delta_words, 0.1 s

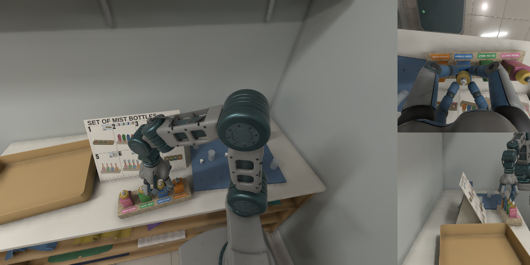R -155 601 318, 0 100 0, -87 0 50, 37, tips 0 -29 156, 28 0 157, 0 27 156, -28 0 157. Base. Camera 717, 0 70 72, 100 0 0

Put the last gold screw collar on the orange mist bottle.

R right 0 open 8t500497501i504500501m500505501r496500500 B500500500
